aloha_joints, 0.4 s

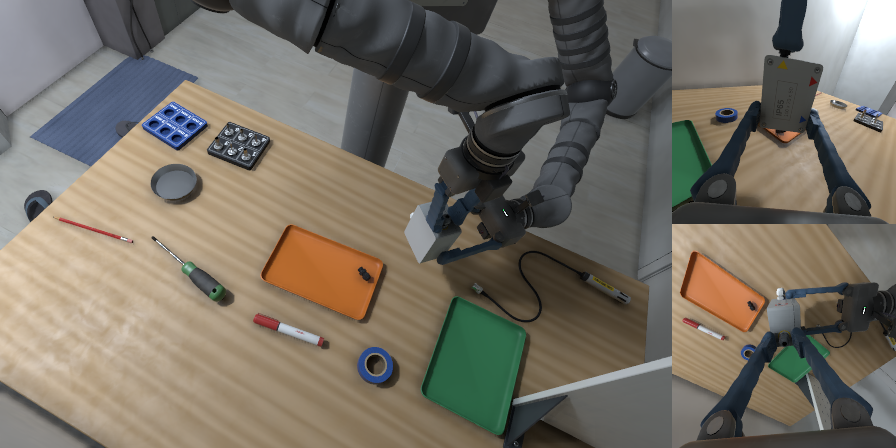R joints 109 19 -111 99 132 -87 85, 494 -31 986, -1 2 -100, -24 97 2, 25. L joints 22 36 -48 96 -55 45 -110, 477 -8 883, 17 -98 0, -98 -17 0, 69. Camera 791 -312 1517, -49 16 -86, 16 98 10
[0.376, 0.636, -0.841, 1.675, -0.967, 0.788, -1.915, 0.55, 1.896, 0.340, -1.930, 1.726, 2.310, -1.520, 1.483, 0.20]

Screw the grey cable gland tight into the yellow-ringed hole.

[0.375, 0.636, -0.840, 1.675, -0.967, 0.789, -1.916, 0.47, 1.732, 0.375, -1.723, 1.724, 2.258, -1.748, 0.545, 0.20]
